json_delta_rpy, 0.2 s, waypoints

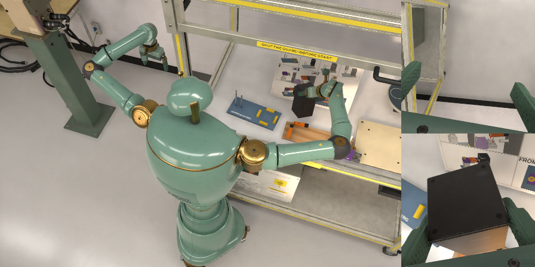R 554 -324 203, 39 48 -79, 62 -77 -16, 79. L 351 396 289, 0 0 -100, 0 100 0, 110. Base. Camera -585 -421 1539, 45 29 -84, 45 -89 -7

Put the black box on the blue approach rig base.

{"right": {"position": {"x": 1.2, "y": 26.6, "z": 0.3}, "rotation": {"roll": 2.8, "pitch": -12.3, "yaw": 18.1}, "grip": 0.36}, "left": {"position": {"x": -0.3, "y": 0.2, "z": -0.1}}}
